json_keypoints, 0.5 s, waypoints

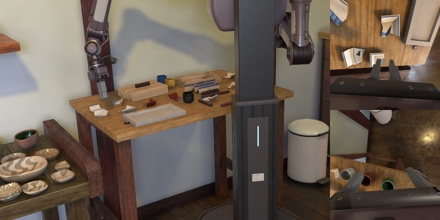R 428 -258 131, 26 0 -97, -74 -64 -20, 110. L 158 599 88, -27 -15 -95, -83 -46 31, 20. Base. Camera -1786 396 653, 95 -3 -32, -5 -100 -6
{"right": {"points": [397.4, -258.0, 247.2, 476.1, -216.1, 143.9, 379.8, -299.6, 118.4]}, "left": {"points": [190.8, 616.6, 202.2, 141.5, 589.4, 94.4, 174.9, 607.8, 81.9]}, "base": [0.0, 0.0, 0.000]}

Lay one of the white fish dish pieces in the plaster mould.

{"right": {"points": [397.4, -257.5, 247.5, 476.1, -215.6, 144.2, 379.9, -299.1, 118.7]}, "left": {"points": [203.2, 636.6, 187.6, 163.3, 613.1, 75.2, 197.0, 632.9, 66.2]}}
